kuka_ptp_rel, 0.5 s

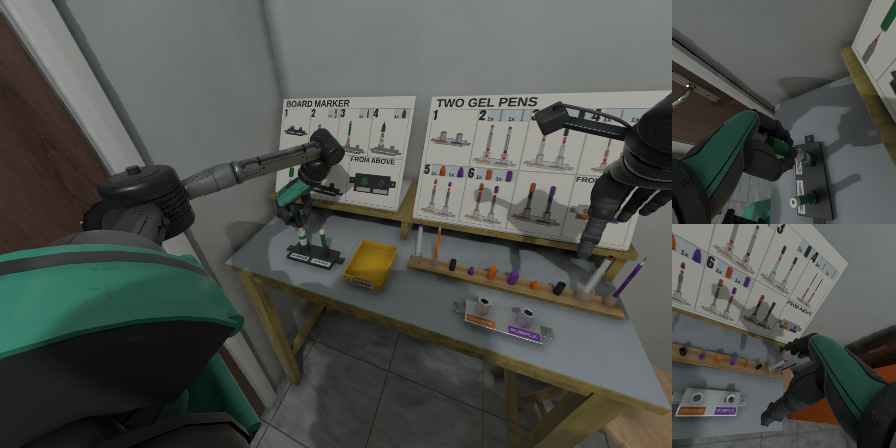R joints 105 16 -86 82 -118 82 -112, 596 33 227, 0 0 -100, 100 0 0, 96, tips 15 -12 123, 21 106 124, 4 106 125, -13 107 122, -28 104 102. L joints 86 77 -81 86 62 -115 136, 420 562 117, 1 0 -100, 66 -75 1, 11, tips 15 -33 124, 25 -60 125, 5 -59 125, -10 -43 56, -22 -42 51. Torso joints 227. Base. Camera 128 65 493, 53 62 -58, 71 -70 -10

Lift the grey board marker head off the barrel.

L: PTP_REL {A1 1.64, A2 4.59, A3 1.24, A4 6.64, A5 -4.15, A6 2.61, A7 -12.53}
L: GRIP(0.1)
